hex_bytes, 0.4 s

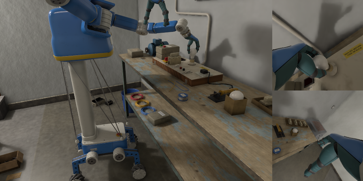R 79 75 862, 0 100 0, 69 0 -72, 96, tips 15 -12 123, 21 106 124, 4 106 125. L 408 346 1433, 0 100 0, -89 0 -45, 52, tips 15 -14 124, 21 -81 125, 4 -81 125. Base. Camera 1298, -2 41 91, 100 5 0

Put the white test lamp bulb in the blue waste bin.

8008008008008008000008008008008008008008008008007FB8146A28008008009D1800800800800800800800800800800800800
